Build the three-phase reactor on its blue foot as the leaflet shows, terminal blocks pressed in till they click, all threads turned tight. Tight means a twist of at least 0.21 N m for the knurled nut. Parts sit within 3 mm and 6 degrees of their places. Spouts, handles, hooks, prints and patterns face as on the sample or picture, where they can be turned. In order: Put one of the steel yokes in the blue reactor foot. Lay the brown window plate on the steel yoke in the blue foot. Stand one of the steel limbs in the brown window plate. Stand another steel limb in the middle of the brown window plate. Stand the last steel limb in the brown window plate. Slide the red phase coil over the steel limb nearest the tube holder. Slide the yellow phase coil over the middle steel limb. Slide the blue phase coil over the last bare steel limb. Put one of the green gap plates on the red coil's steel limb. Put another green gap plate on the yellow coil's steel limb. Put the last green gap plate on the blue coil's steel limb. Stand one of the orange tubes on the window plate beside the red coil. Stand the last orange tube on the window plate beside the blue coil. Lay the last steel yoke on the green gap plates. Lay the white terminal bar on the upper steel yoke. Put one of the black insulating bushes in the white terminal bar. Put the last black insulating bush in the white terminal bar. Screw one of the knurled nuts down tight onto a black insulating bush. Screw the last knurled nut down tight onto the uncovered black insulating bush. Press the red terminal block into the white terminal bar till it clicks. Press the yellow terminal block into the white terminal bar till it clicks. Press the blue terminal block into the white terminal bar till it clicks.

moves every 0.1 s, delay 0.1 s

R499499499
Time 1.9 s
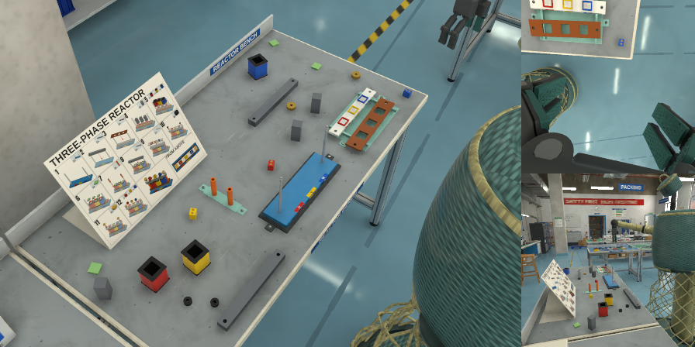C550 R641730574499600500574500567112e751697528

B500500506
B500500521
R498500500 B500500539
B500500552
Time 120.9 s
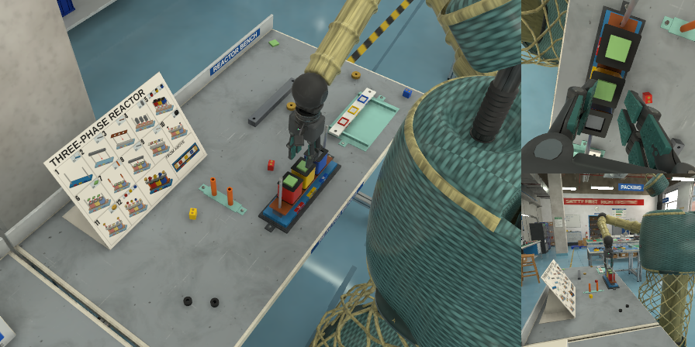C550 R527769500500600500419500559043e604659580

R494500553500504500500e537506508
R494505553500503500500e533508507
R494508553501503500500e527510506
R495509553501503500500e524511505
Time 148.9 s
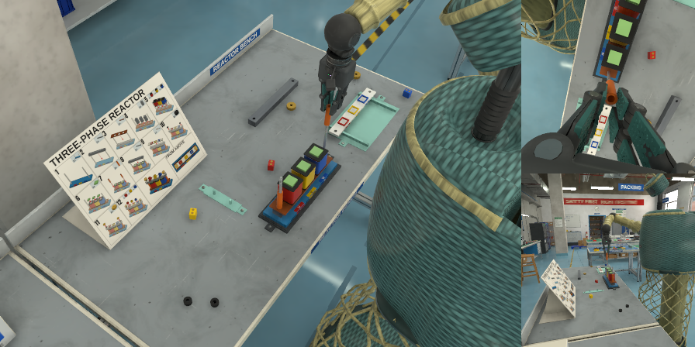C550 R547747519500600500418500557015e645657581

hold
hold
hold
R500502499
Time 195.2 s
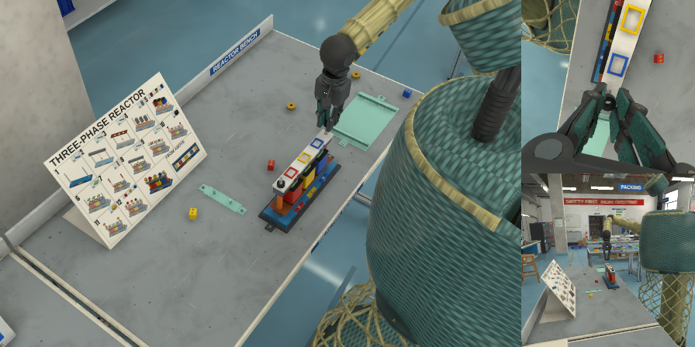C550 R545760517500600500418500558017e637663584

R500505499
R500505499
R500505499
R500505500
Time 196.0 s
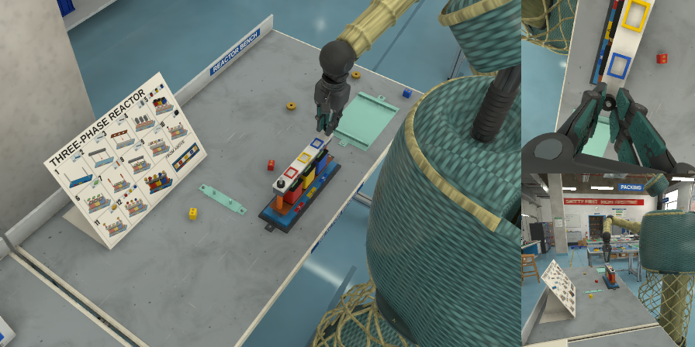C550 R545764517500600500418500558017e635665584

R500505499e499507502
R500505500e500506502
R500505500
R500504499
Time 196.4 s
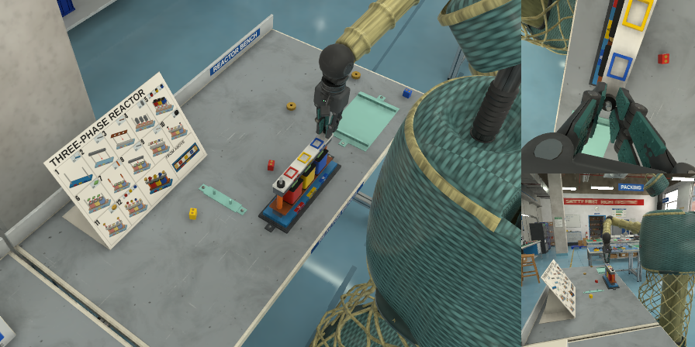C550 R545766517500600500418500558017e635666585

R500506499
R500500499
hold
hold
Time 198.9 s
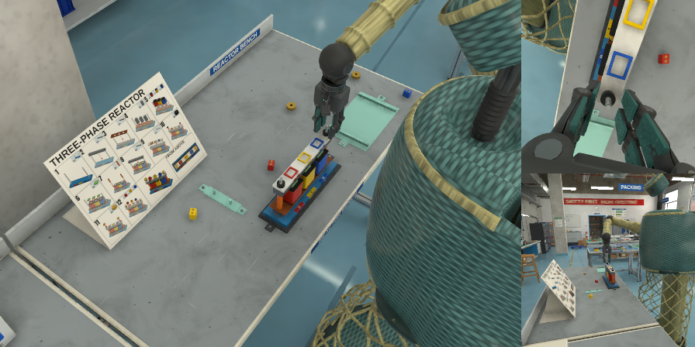C550 R546764518500600500417500555034e641666584

R514513543500491500500e542518499
R505520545500491500500e527515499
R494522544500491500500e511513500
R485521543501490500500e499510502
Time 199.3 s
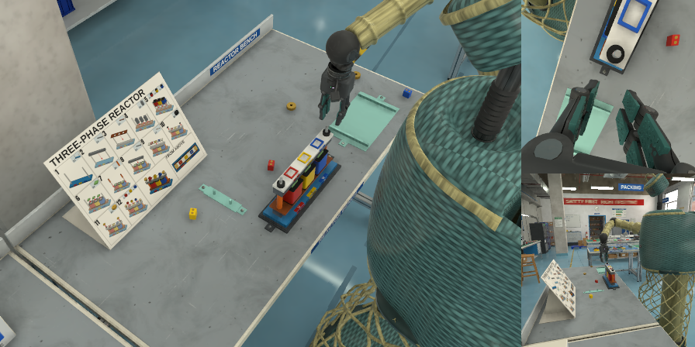C550 R550770537499600499410500544054e653672584

R481522542501490500500e489507503
R478521542501491500500e484506504
R475520541501491500500e479505504
R473519539501491500500e476505504
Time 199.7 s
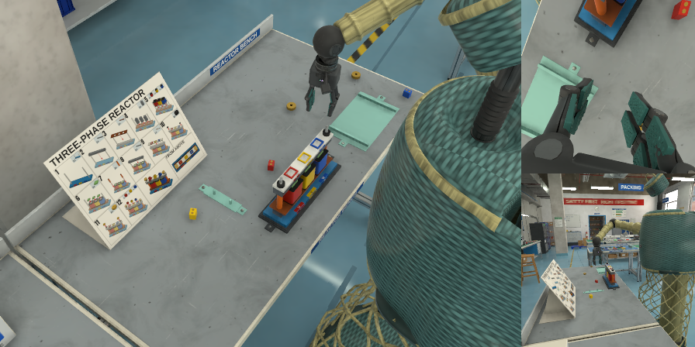C550 R541779555500600499405500531054e647675585

R472519538501491501500e476508504
R472519539501491501500e476509504
R473521538501491500500e472508503
R475523535501491500500e474511503
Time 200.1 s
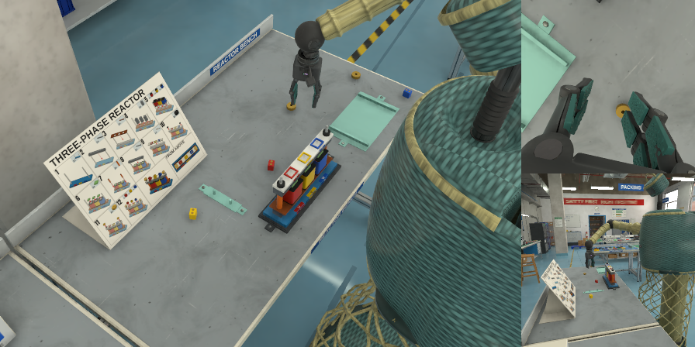C550 R530787572500600499402500518054e636679587

R482522524501493501500e479510502
R490519511501496501500e486507501
R496512503e495507501
Re500505501
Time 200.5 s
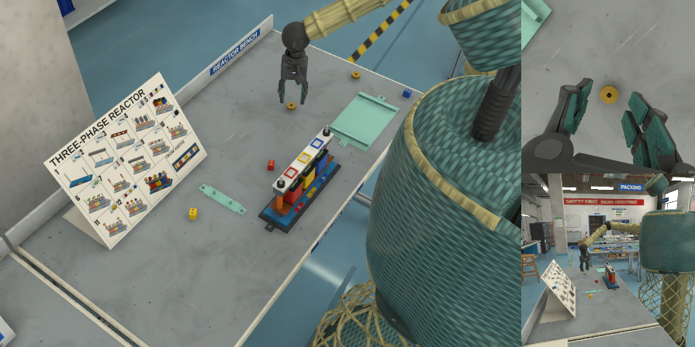C550 R524796581500600500400500509054e630683588

hold
hold
hold
hold
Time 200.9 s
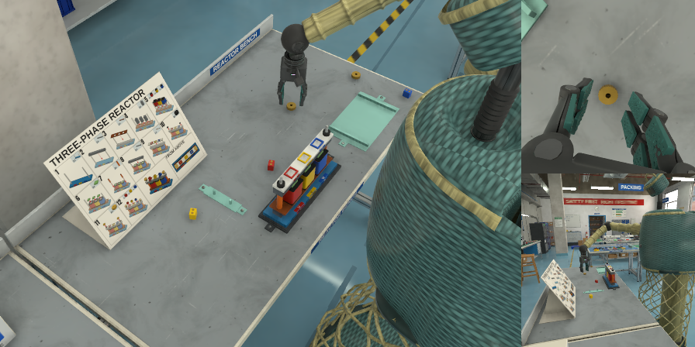C550 R523797581500600500400500509054e630683588

R500508499
R500516499
R500518499
R500514500
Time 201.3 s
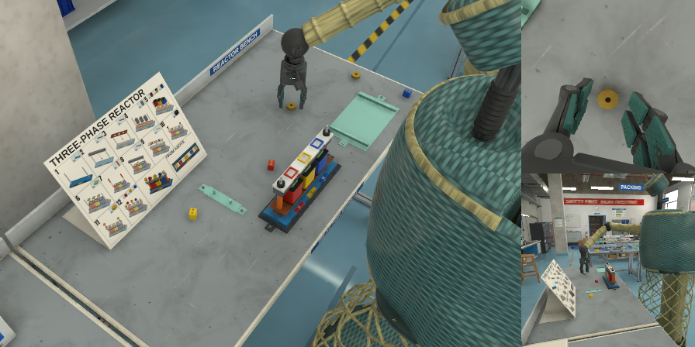C550 R523802581500600500400500509054e628685588

R500508500
R500503499
R500501499
hold
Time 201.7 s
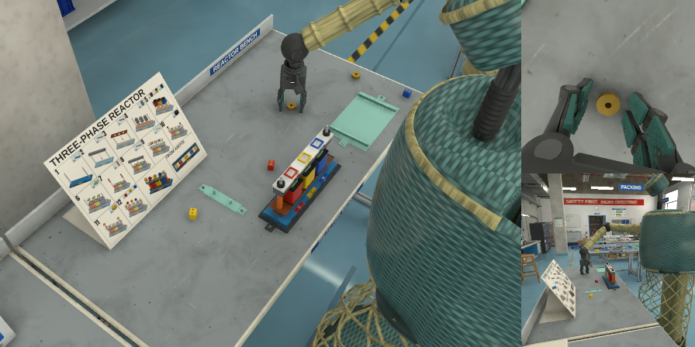C550 R523804581500600500400499509054e627686588

R500500500500500500462
hold
hold
hold
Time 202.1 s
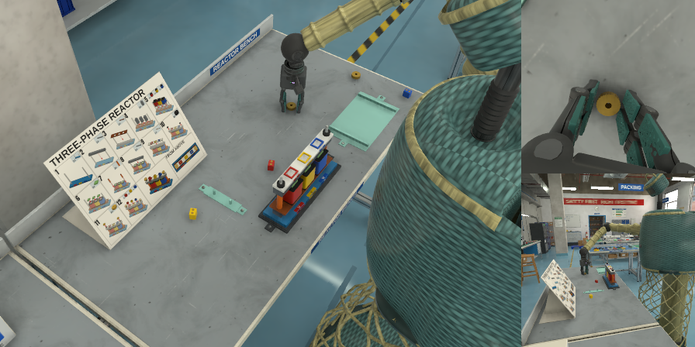C550 R523805581499600500400499509027e627686588

hold
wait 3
R499490495500498500500
R498481489500495500500
R497476476500489500500e503491499
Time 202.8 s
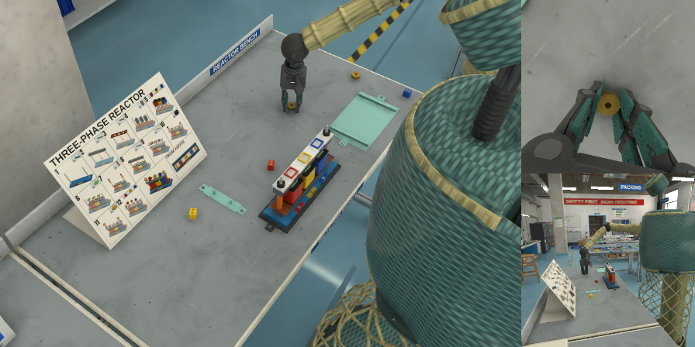C550 R523802580499600500400499507027e628684588

R496476463500484500500
R495477457500483499500
R494477455499482499500
R495479454499482500500e491488498
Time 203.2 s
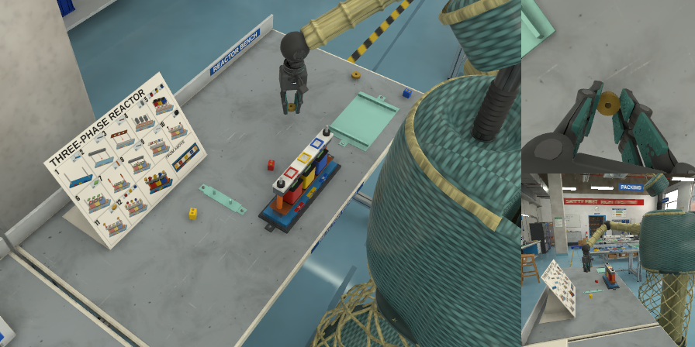C550 R521792565500600501401500484027e626678587

R495479455499482500500e489491498
R495479455500482500500e485490497
R494479455500482500500e484488497
R495480454499482499500e480487496
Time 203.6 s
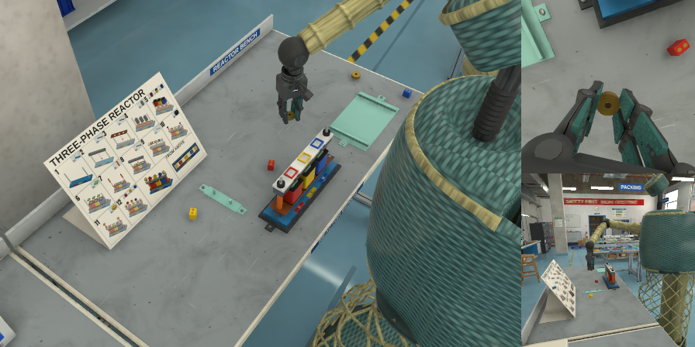C550 R520783545499600501409499458027e620673586

R495480455499482499500e478487495
R495480454500482500500e476487494
R495480455500482500500e475487493
R494479455499482500500e474486492
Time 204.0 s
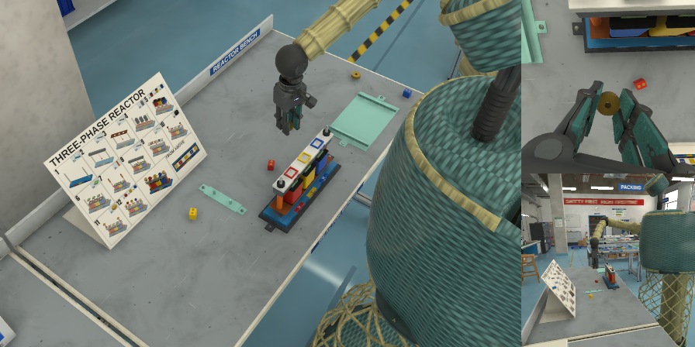C550 R518774525500600501424500435027e609667583

R495480455499482500500e473487491
R495480455499482500500e472487490
R495481455500482500500e470487489
R494481455500482500500e468487487
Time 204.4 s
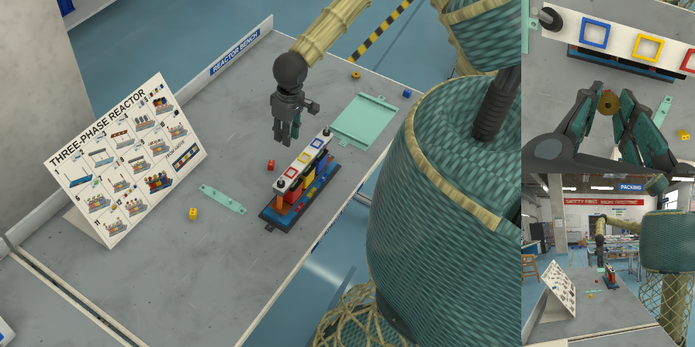C550 R516766506500600500445500417027e597661579

R495482454499482500500e467488485
R495482454499482500500e466488483
R495483454499483500500e465488481
R495487454500483500500e463491481
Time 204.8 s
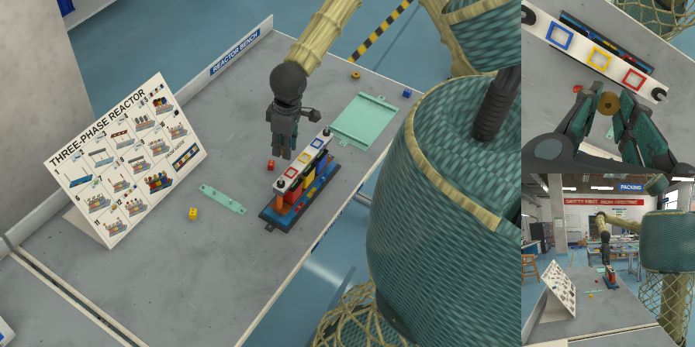C550 R513758486500600500469500405027e582655572

R495491456500483500500e464495481
R496501469499488500500
R498510484499493500500
R500509495
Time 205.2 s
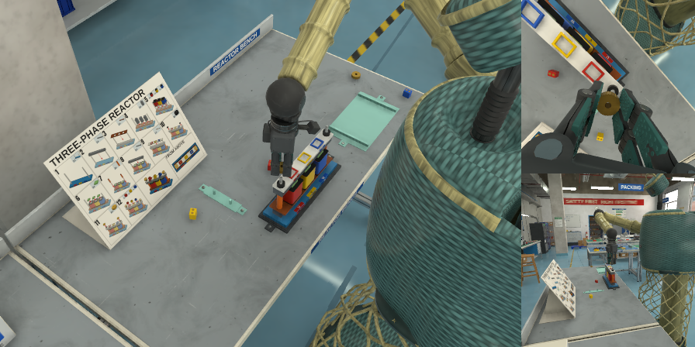C550 R512756470500600500490500401027e569655565

hold
hold
hold
R499501500
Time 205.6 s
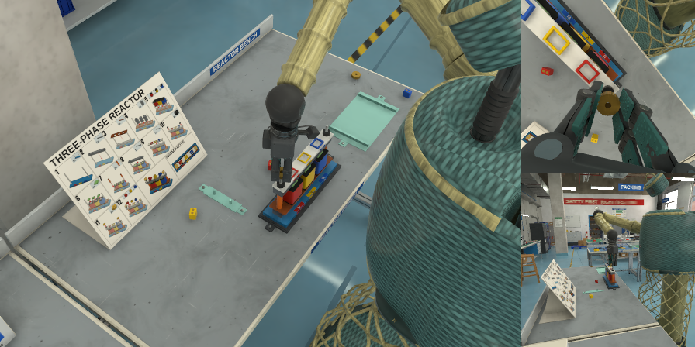C550 R512758469500600500491500400027e569655565

R499503500
R500505500
R500505500
R500505500
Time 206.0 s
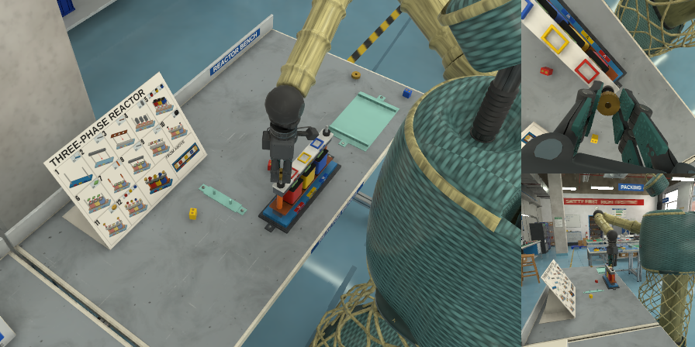C550 R512760469500600500491500400027e568656565

R500505500
R500507499
R500506499
R500505499
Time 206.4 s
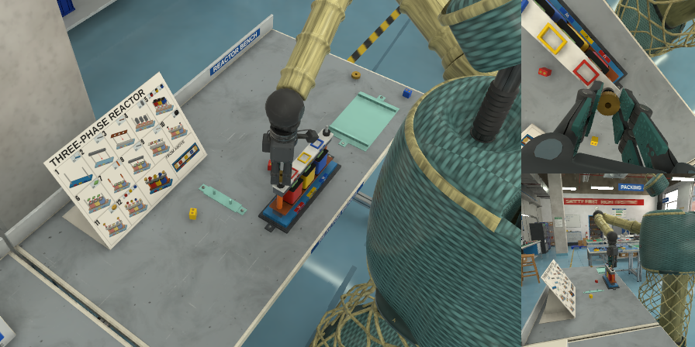C550 R512762469500600500491500400027e567657565

R500504499e498506501
R500505499
R500505499
R500504499
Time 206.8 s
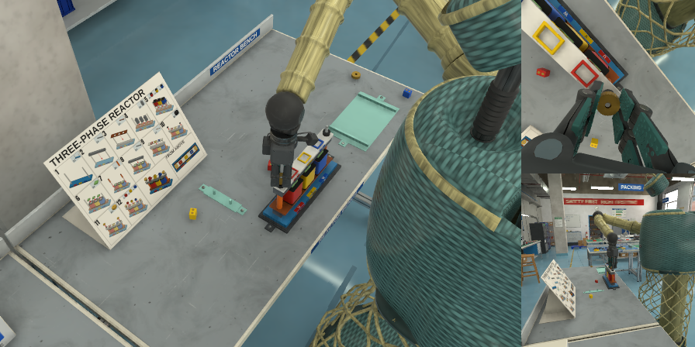C550 R512764469500600500491500400027e566659565

R500500499
hold
hold
hold
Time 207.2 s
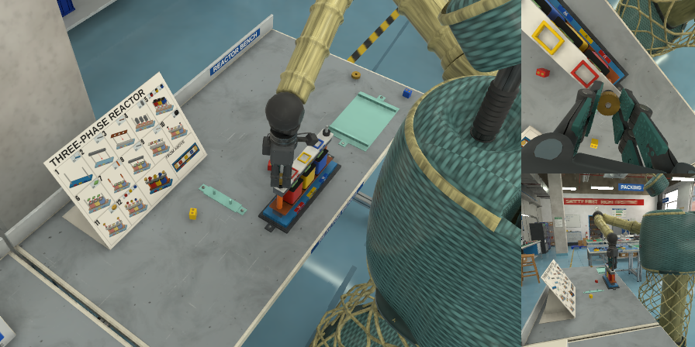C550 R512764469499600500491500400027e567659565

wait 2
R499500499500516500500
R499500499500532500500e499497498
R499500499500543500500e499497498
R499500499500548500500e499496498
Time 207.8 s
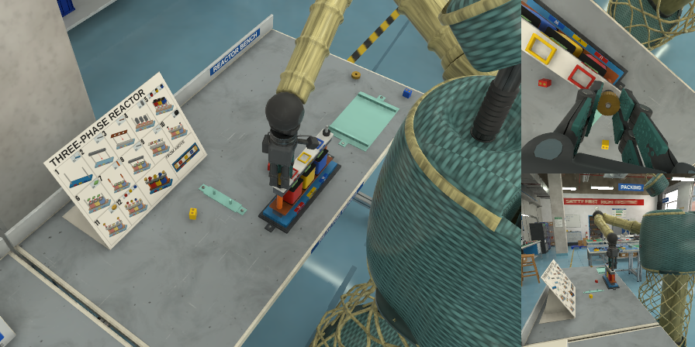C550 R512764469500600500461500408027e566657565

R500500499500551500500
R500500499500552500500e499494497
R500500499500552500500
R500500499500551500500e499495498
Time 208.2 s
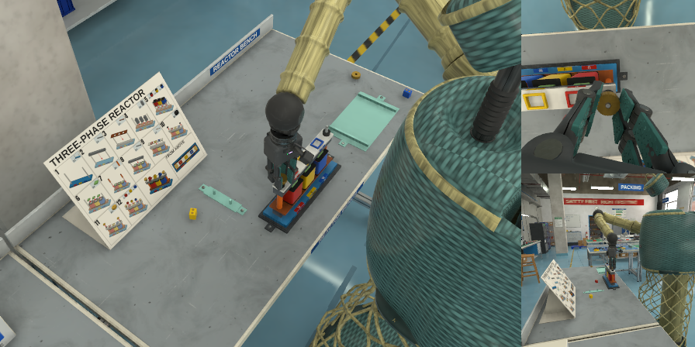C550 R512764469500600500408500460027e566654563

R500500499500551500500
R500500499500551500500e499495497
R500500499500551500500
R500499499500552500500e500494498
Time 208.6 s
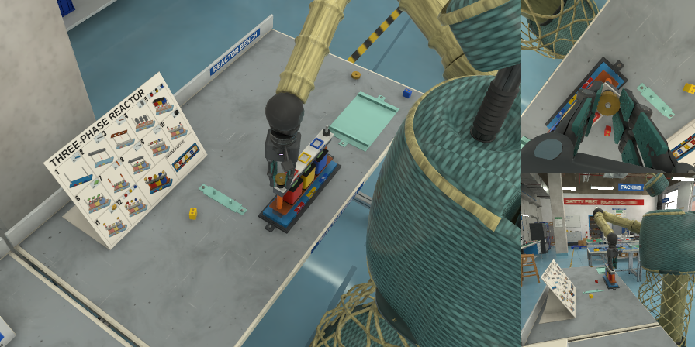C550 R512764469500600500406500535027e565651562

R500499499500551500500
R500499499500551500500e499493497
R500499499500551500500
R500499499500552500500e500493496
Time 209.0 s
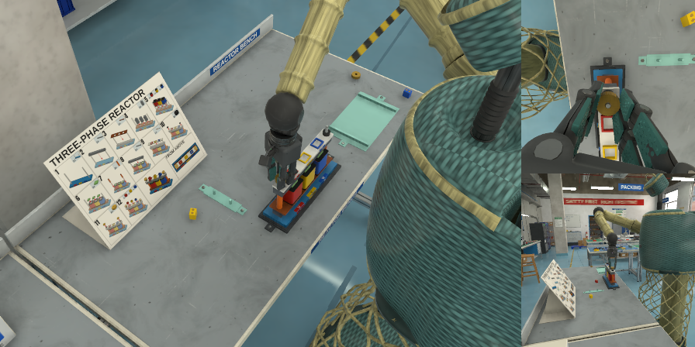C550 R512764469500600500457500590027e565648560

R500499499500551500500
R500499499500551500500e499492495
R500499499500551500500e499493496
R500499499500551500500e499492495
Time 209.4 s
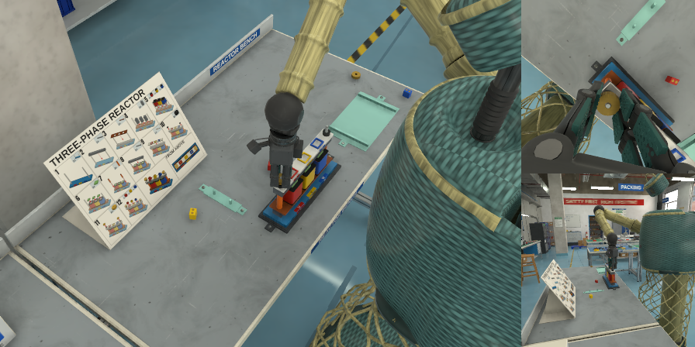C550 R512764469500600500532500595027e565645558

R500499499500552500500e499490493
R500499499500552500500e499489493
R500499499500551500500e499489493
R500499499500549500500e498489492
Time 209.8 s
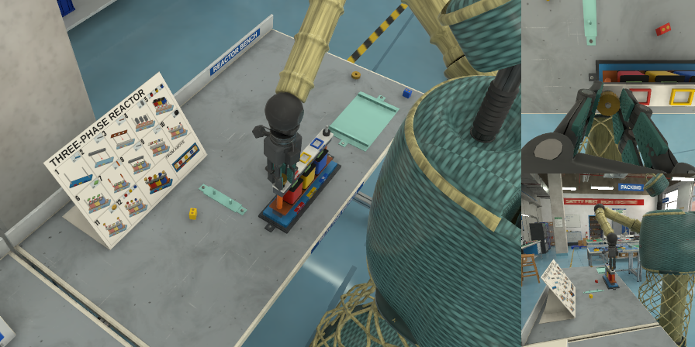C550 R512764469500600500589500546027e564640555

R500499499500540500500
R500499499500530500500e499493495
R500499499500516500500
R499499499500505500500
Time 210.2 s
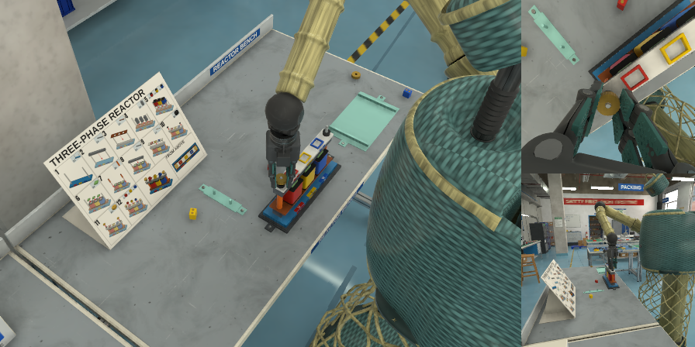C550 R512764469500600500600500494027e564637553

hold
hold
R500500499500500500500
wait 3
R500500499500500500500
hold
hold
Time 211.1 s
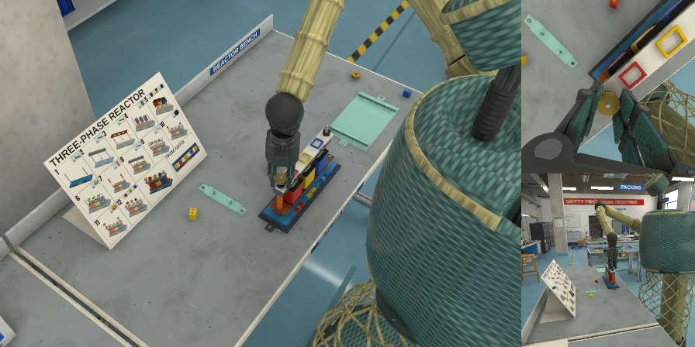C550 R512764469500600500600500491027e563637553

hold
R500500500500499500514
hold
hold
R500500500500500500500
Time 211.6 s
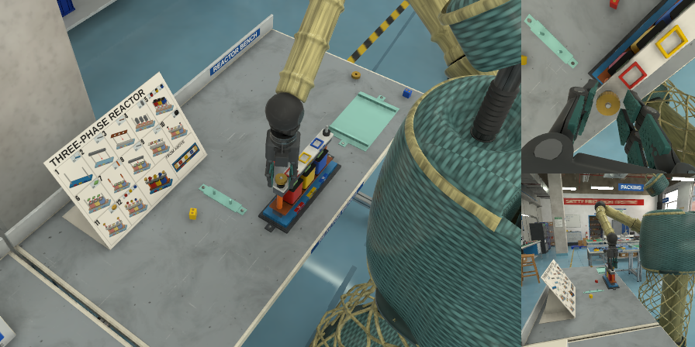C550 R512764469500600500600500491041e564637553

R500500499500496500500
R500499499500482500500e500504503
R500499499500467500500
R500500500500456500500e501510507
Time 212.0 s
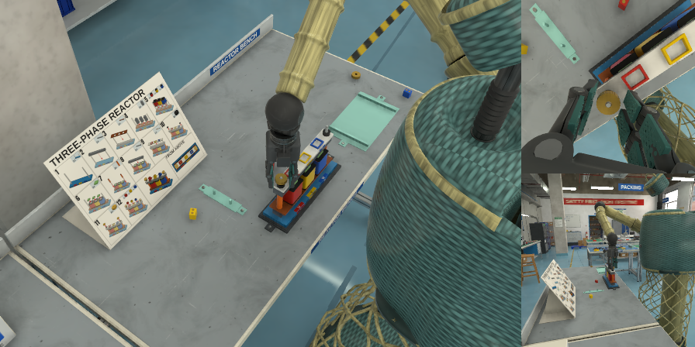C550 R512764469500600500598500517041e564638554

R499500500500450500500e502513508
R499500500500449500500e502512508
R500500500500448500500e501511507
R500500499500448500500e501510507
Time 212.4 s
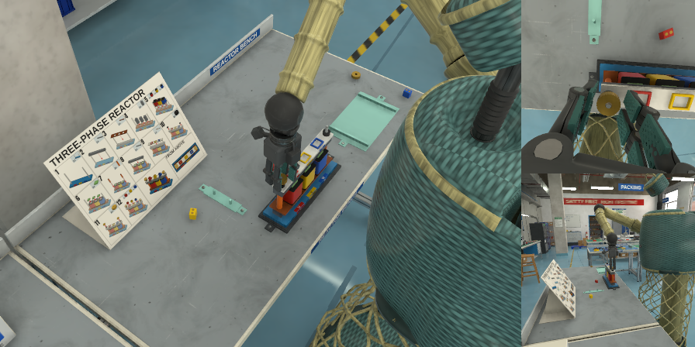C550 R512764469500600500559500581041e564643557

R500500499500448500500e501510506
R500500500500448500500e501509505
R500500500500448500500e501508505
R500500500500448500500e501509505
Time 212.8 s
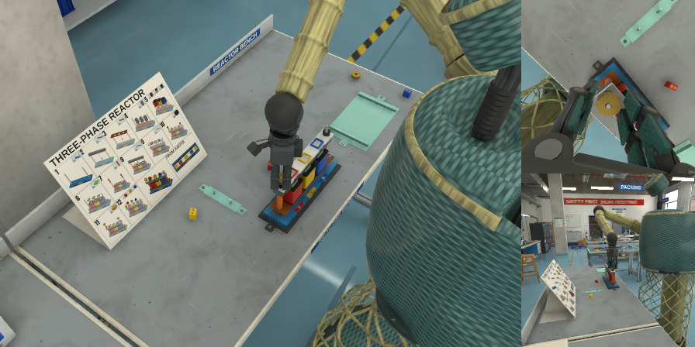C550 R512764469500600500485500599041e565647560

R500500499500448500500e501509505
R500500500500449500500
R500500500500448500500e501507504
R500500499500448500500e501509506
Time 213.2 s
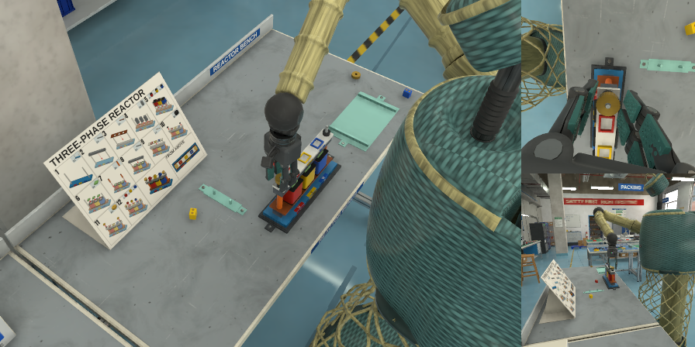C550 R512764469500600500420500560041e565651561

R500500499500448500500e501509506
R500500500500449500500
R500500500500449500500e501506503
R500500499500448500500e501507504
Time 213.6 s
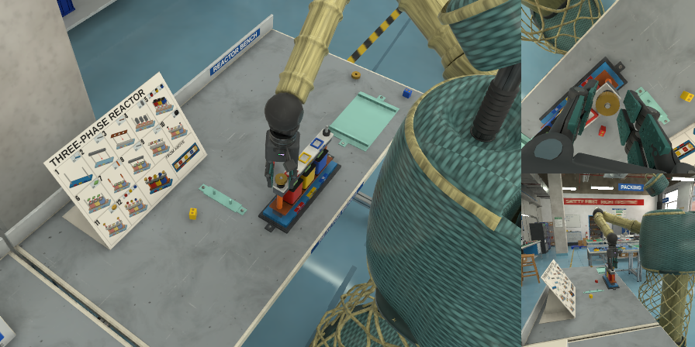C550 R512764469500600500401500487041e565654563

R500500500500448500500e502507505
R500500500500448500500
R500500500500448500500e501506503
R500500499500448500500e501508504
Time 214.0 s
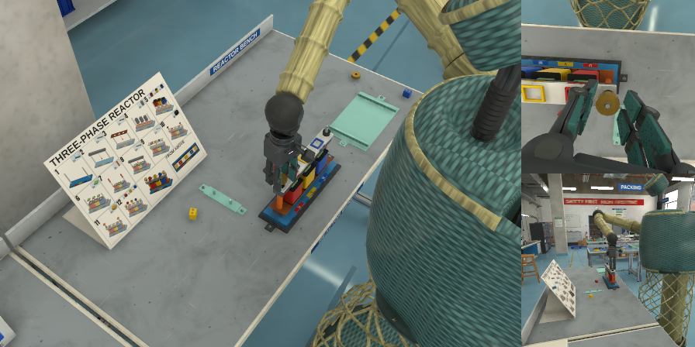C550 R512764469500600500439500421041e566656564

R500500500500448500500e502507504
R500500500500448500500
R500500499500448500500e501505503
R500500499500449500500e501507504
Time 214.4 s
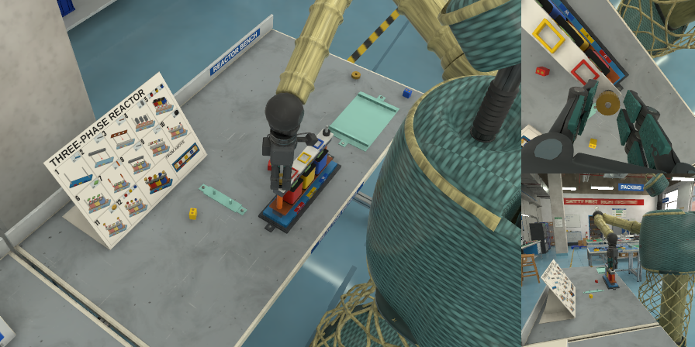C550 R512764469499600500512500401041e566659565

R500500500500451500500e501506503
R500500500500460500500
R500500499500472500500e500503501
R500499499500485500500
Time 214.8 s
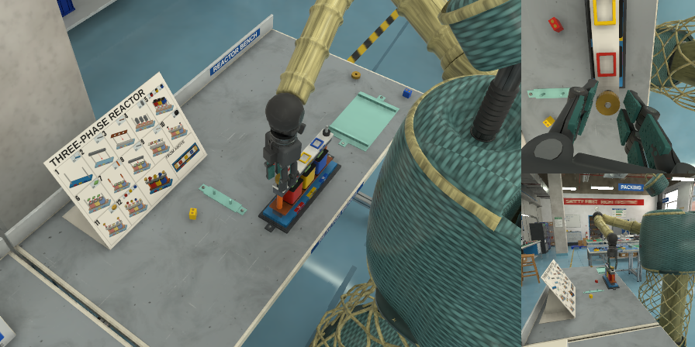C550 R512764469499600500566501425041e566660566

hold
hold
R500500500500501500476
hold
hold
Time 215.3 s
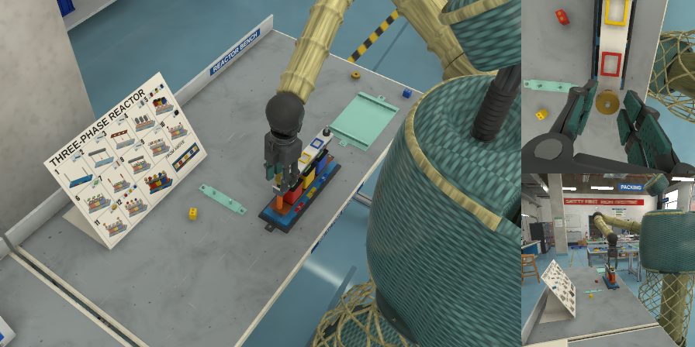C550 R512764469499600500569500427041e566661566

hold
hold
hold
hold
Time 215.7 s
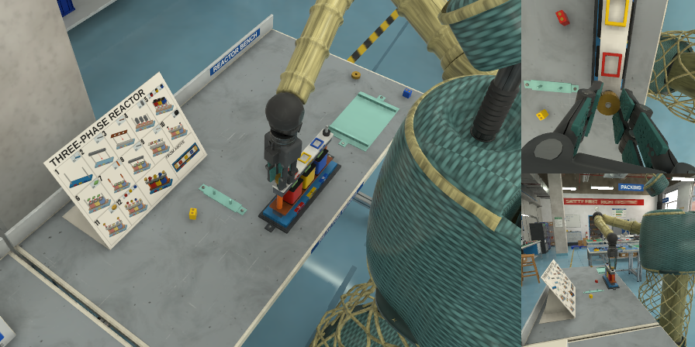C550 R512764469499600500569501427027e567660566

hold
R500500499500503500500
R500500499500517500500
R500500499500533500500e499498499
R500500499500544500500
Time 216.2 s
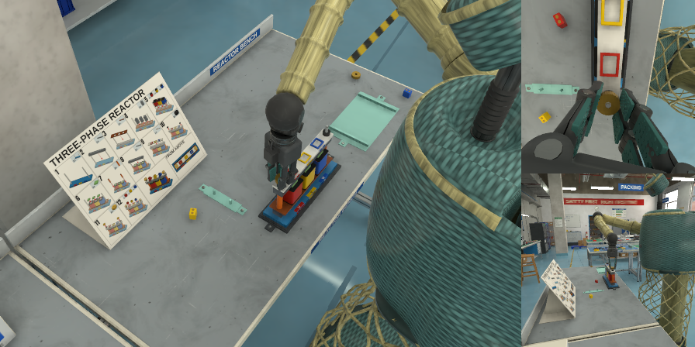C550 R512764469499600500555500416027e566660566

R500500499500550500500e499497498
R500500499500552500500
R500500499500552500500e500497499
R500500499500552500500
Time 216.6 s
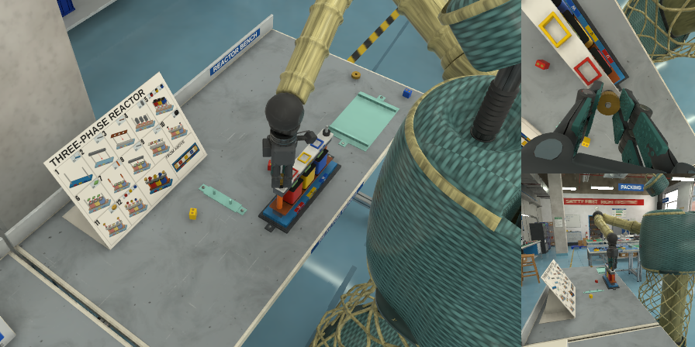C550 R512764469500600500484500401027e566658565

R500500499500553500500e499496498
R500500499500552500500
R500500499500552500500e500495499
R500500499500552500500e499497498
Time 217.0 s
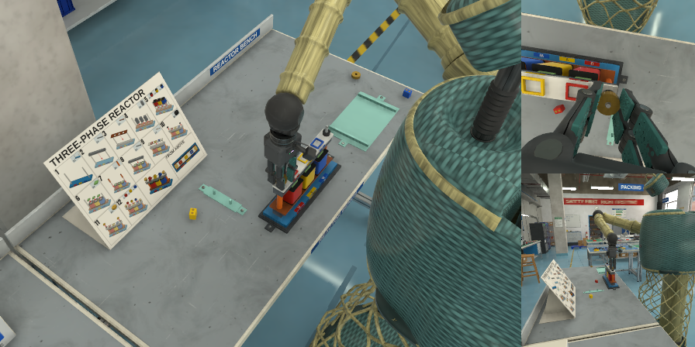C550 R512764469500600500419500441027e566655564

R500500499500553500500e500496499
R500500499500553500500
R500500499500552500500e499494497
R500500499500552500500e500496498
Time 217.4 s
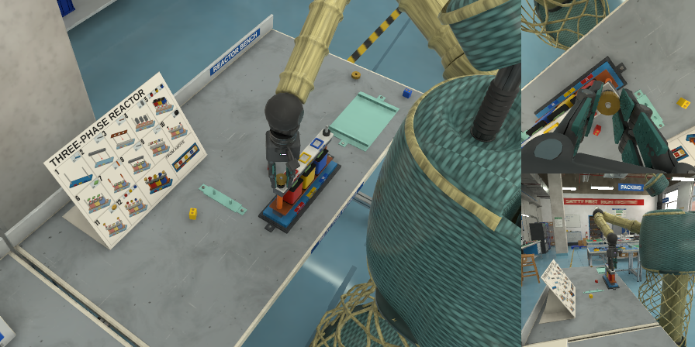C550 R512764469500600500401500516027e565652562

R500500499500552500500e499494497
R499500499500552500500e499493496
R499500499500552500500e499493496
R499500499500553501500e499492495
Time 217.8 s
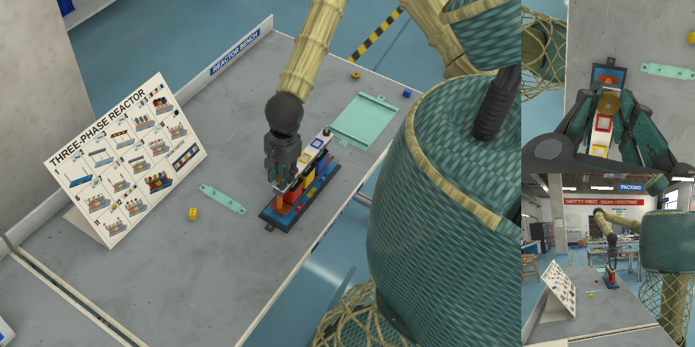C550 R512764469500600500441500581027e565650561

R499500499500552500500e498492495
R499500499500552500500e498492495
R499500499500552500500e498492494
R499500499500552500500e499491494
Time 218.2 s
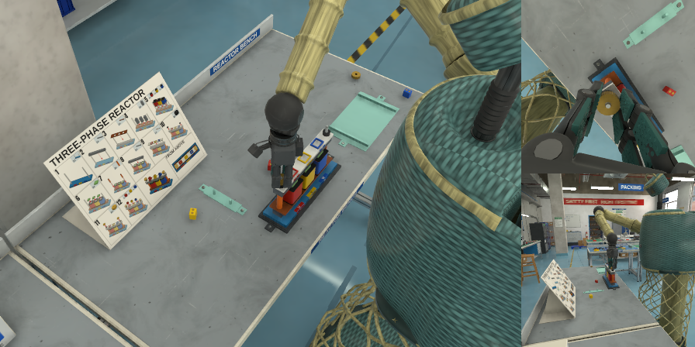C550 R512765469500600500515500599027e565646559

R499500499500552500500e499491494
R499500499500553500500e498490494
R499500499500553500500e497490493
R499500499500552500500e498490493
